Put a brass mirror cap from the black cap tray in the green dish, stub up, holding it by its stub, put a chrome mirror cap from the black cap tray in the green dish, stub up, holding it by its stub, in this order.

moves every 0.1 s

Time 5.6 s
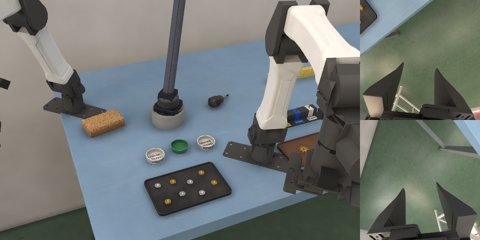C536 R391646429501600500592499461075 L571636382499600500593501463075

L500500500500500500460
L496501502499501500460
L489503504498502500460
L477506511498505500460
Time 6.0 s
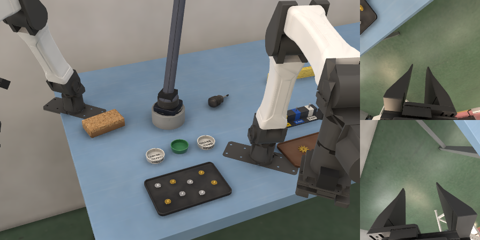C536 R391646429501600500592499461075 L570637383499600501593501462023

L462509520497509500477
L448510527496513500500
L439510534496515500500
L435512537496516500500
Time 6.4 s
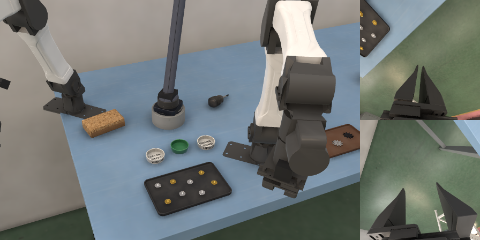C536 R391646429501600500592499461075 L556640391499600502586502448010

L435515538496516499500
L435516538496515499500
L434516539496514499500
L433517538496513499500
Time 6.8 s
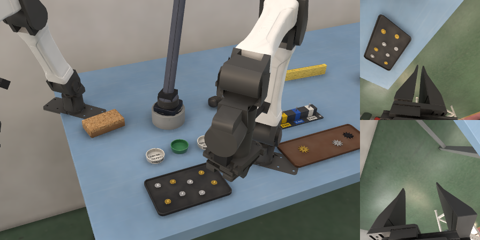C536 R391646429501600500592499461075 L537645403500600502572502431010

L433520538497513499500
L430521536497513500500
L426521533496513501500
L430528532497512500500
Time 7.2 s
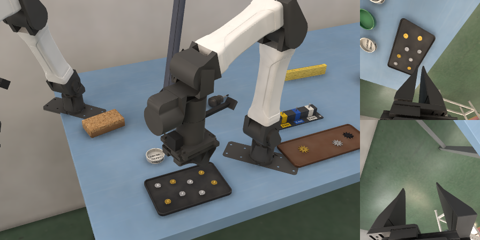C536 R391646429501600500592499461075 L518649415500600501558501418010

L439536532498512499500
L450540527498512500500
L462541518497512501500
L474538509497510501500
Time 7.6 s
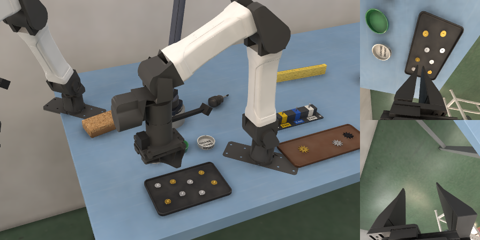C536 R391646429501600500592499461075 L504659424502600501545501411010

L485534503498507500500
L491526499498505500500
hold
hold
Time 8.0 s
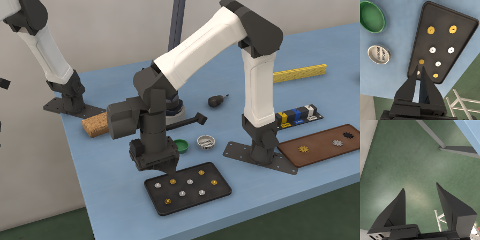C536 R391646429501600500592499461075 L501665425501600501542500409010

hold
L500508499
L502511499500505498500
L504516500500508498500
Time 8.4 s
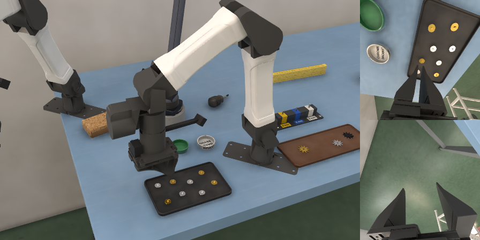C536 R391646429501600500592499461075 L501665425500600500542500409010

L505520499501510497500
L505523499501510497500
L503521499500509498500
L501518498
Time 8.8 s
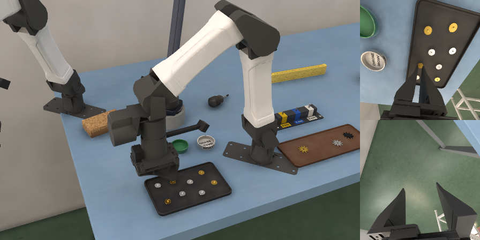C536 R391646429501600500592499461075 L502669425503600501536500407010

hold
hold
hold
hold
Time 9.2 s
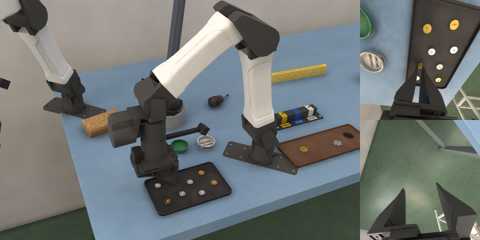C536 R391646429501600500592499461075 L502670424501600501534500406010

L502507500500502498490
hold
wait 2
L502505501
L500494499499500500500
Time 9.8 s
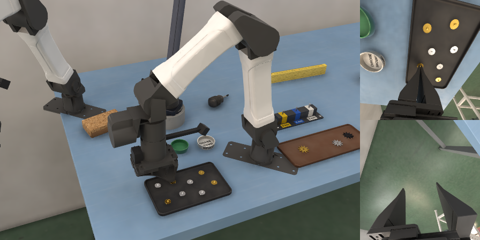C536 R391646429501600500592499461075 L502670424501600501534500406001

L498481499498499501500
L499469505498498501500
L502460514
L509461532498497500500
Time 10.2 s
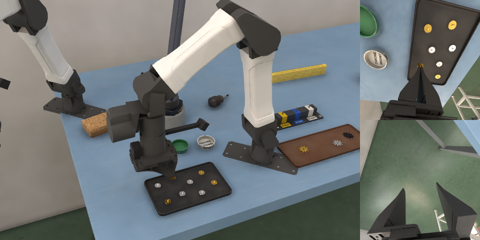C536 R391646429501600500592499461075 L501666425501600500534500406001

L519470551499496498500
L524481565
L527492570500494495500
L523500567500492496500
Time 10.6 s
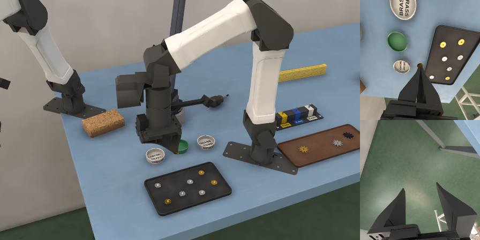C536 R391646429501600500592499461075 L505660442500600500532500405002

L514503558500491499500
L508506548
L505508538499491501500
L503513528500492500500
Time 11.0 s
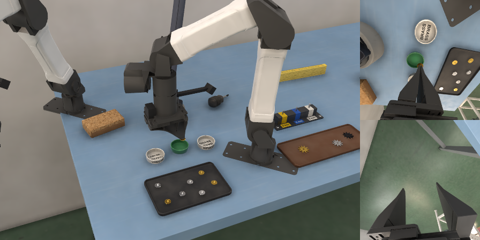C536 R391646429501600500592499461075 L508661456502600500535499406002

L501516519501493499500
L500514512
L499512507
hold
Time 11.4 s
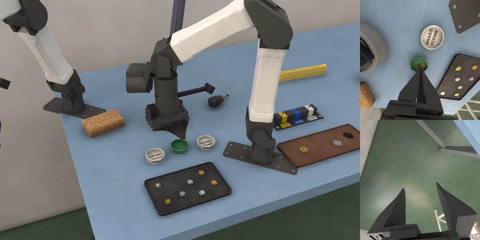C536 R391646429501600500592499461075 L508664459503600500539499408002

hold
L501510503502498500500
L502514501503498500500
L503519501
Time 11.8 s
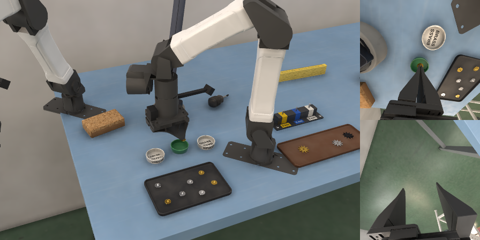C536 R391646429501600500592499461075 L509665459502600501540500408002

L502521501503497500500
L500519501
L498517501
hold
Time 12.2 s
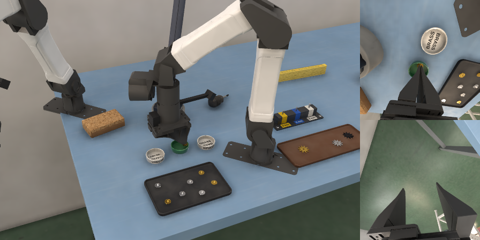C536 R391646429501600500592499461075 L509669459502600502541501409002

hold
hold
hold
L501506501502499499510
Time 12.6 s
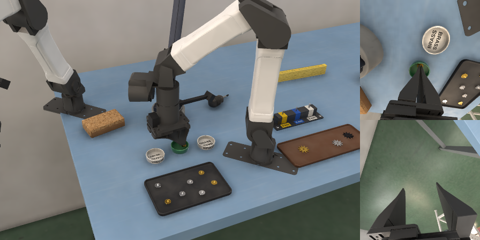C536 R391646429501600500592499461075 L509670459501600502541501409002

L501506501502499499509
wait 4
L500494502501498500500
L499482501501498502500
L499470493500499502500
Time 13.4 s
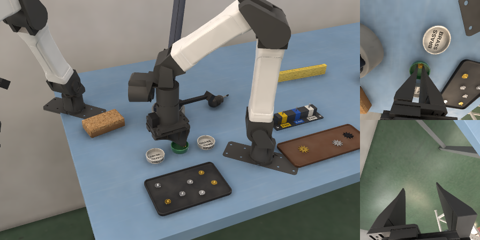C536 R391646429501600500592499461075 L509670459501600503541502409011

L500459482499501502500
L502458465498502503500
L508467448498503501500
L515482435498504497500
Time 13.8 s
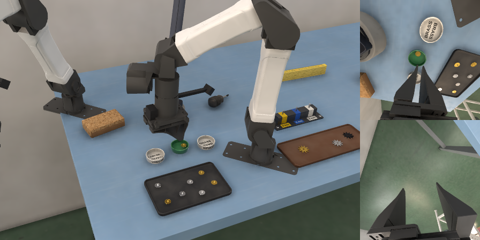C536 R391646429501600500592499461075 L507661453497600502543503410011

L518494428499505494500
L512499428498506496500
L505503432498508499500
L505512445498509499500
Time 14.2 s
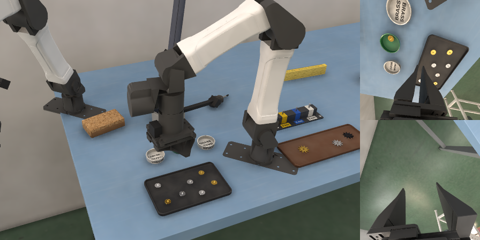C536 R391646429501600500592499461075 L511660436500600501546501411011

L508519459499509498500
L506522473
L503522483
L503519491
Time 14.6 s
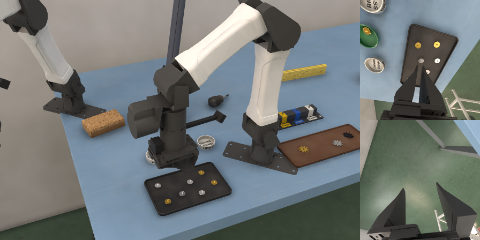C536 R391646429501600500592499461075 L513664424502600501542500409011

hold
L500509495
hold
L501507496500501499500
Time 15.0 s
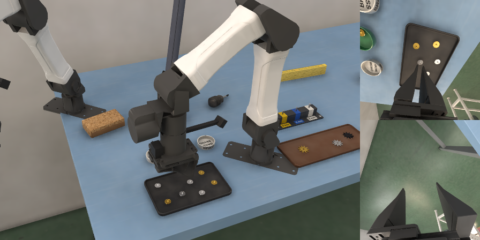C536 R391646429501600500592499461075 L513666424501600501539500408011

L502510498
L502514499500502498500
L503518500
L503520500
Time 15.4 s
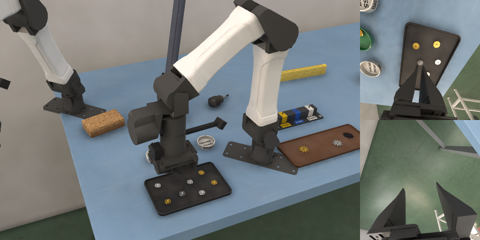C536 R391646429501600500592499461075 L513667424501600501539500408011

L503519500500502499500
L501515498
L500511498
hold
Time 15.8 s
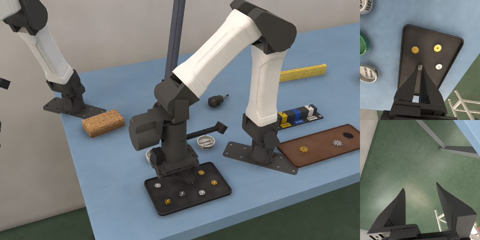C536 R391646429501600500592499461075 L513670424502600502539501408011

L500507498
hold
L502506499500501499489
hold
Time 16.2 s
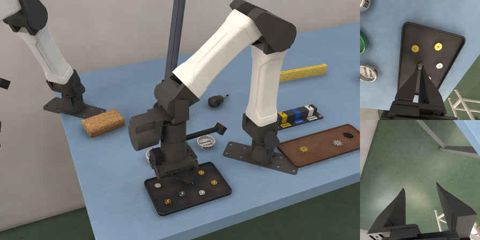C536 R391646429501600500592499461075 L513671424501600501539500408002

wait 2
L502504499
L500492497499501500500
L498478498499501501500
L494465510500500502500
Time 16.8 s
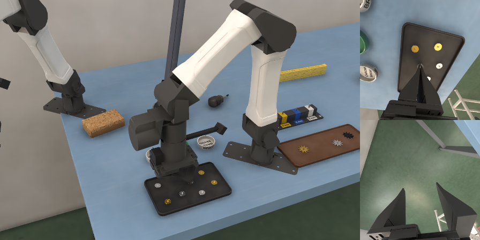C536 R391646429501600500592499461075 L513671424502600501539500408001

L490456526501498503500
L491461547501498501500
L494475568503497498500
L490489578504496497500
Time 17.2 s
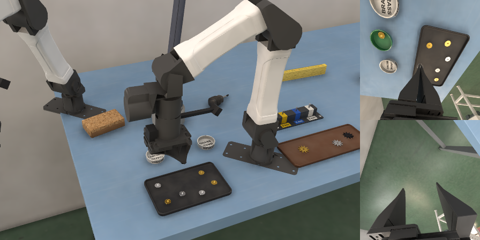C536 R391646429501600500592499461075 L509661435499600501535501406001

L482497578504494499500
L479502568
L480507556502491501500
L487514540501491499500
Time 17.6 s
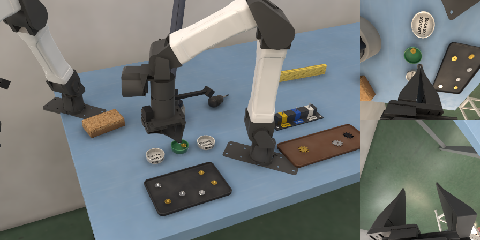C536 R391646429501600500592499461075 L506661452501600503534502406001

L494518526501492499500
L497516515501493499500
hold
hold
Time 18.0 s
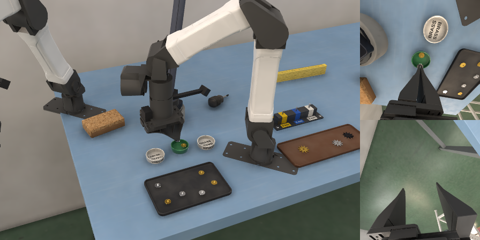C536 R391646429501600500592499461075 L505664458501600503540502408001

hold
L501511503501502499500
L502516501501505499500
L503521500501506498500
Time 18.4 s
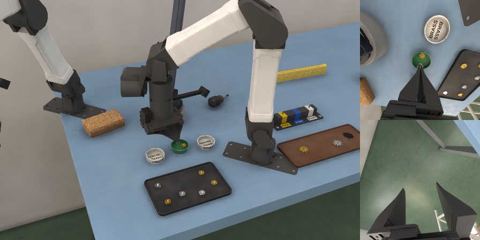C536 R391646429501600500592499461075 L505665458501600503540502408001

L503524500501507498500
L502522500
L500518501
L499513501
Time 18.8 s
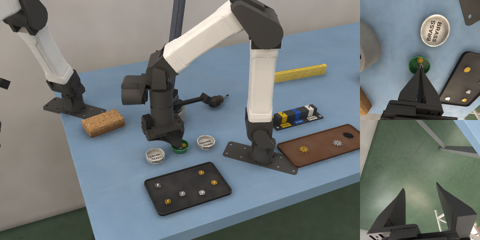C536 R391646429501600500592499461075 L506670457503600503536501407001

hold
hold
L499508501501502501510
L499508501501501501509
hold
